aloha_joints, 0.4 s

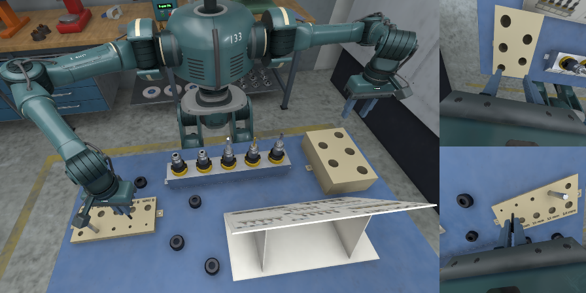R joints 105 57 -116 98 -84 76 -133, 471 -313 118, 1 0 -100, -13 -99 0, 7. L joints 101 91 -84 123 100 -105 29, 316 397 237, 0 0 -100, -8 -100 0, 46. Torso joints 424. Base. Camera 760 -64 690, -64 6 -77, 13 99 -3
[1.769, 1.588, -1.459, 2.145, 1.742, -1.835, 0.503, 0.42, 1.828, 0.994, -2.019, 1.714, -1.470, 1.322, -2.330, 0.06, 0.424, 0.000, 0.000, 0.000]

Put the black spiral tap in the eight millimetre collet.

[1.770, 1.587, -1.458, 2.145, 1.743, -1.836, 0.503, 0.42, 1.930, 0.943, -1.952, 1.948, -1.410, 1.419, -2.054, 0.00, 0.424, 0.000, 0.000, 0.000]
